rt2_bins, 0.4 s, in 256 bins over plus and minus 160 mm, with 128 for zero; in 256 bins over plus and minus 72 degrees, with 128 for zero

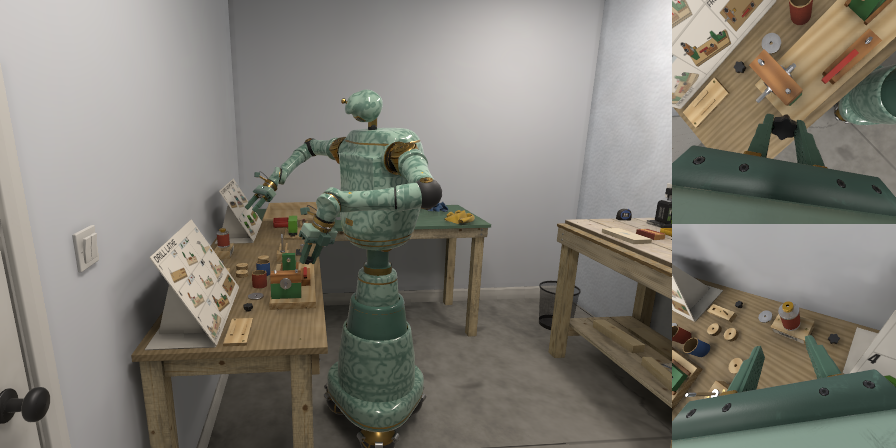R 441 -395 202, 75 16 -64, 21 -98 0, 58. L 477 311 165, 27 -29 -92, -96 -17 -22, 30. Base. Camera 1025 1532 619, -46 -86 -24, -88 47 -1

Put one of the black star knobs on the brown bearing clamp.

0 128 128 128 128 128 128 121 134 115 123 139 134 105 254 128 128 128
